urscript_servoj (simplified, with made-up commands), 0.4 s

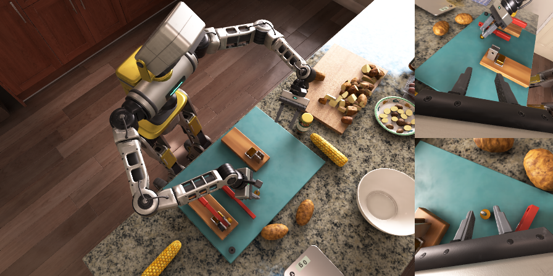R joints 79 40 -89 99 -120 56 39, 553 -99 49, 50 28 -82, 48 -88 -1, 40. L joints 74 58 -71 87 -51 66 -65, 503 179 144, 9 -81 -58, -99 -11 0, 48. Torso joints 445. Base. Camera 615 -450 1191, -28 34 -90, 82 57 -4
right: servoj([1.3827, 0.6896, -1.5502, 1.7341, -2.0961, 0.9842, 0.6753])
right: rq_move(163)
left: servoj([1.2856, 1.0063, -1.2421, 1.5204, -0.8897, 1.1441, -1.1312])
left: rq_move(143)
set_torso([0.445])
set_base([0.000, 0.000, 0.0000])

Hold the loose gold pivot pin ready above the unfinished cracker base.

right: servoj([1.3809, 0.6868, -1.5508, 1.7297, -2.0978, 0.9822, 0.6745])
right: rq_move(255)
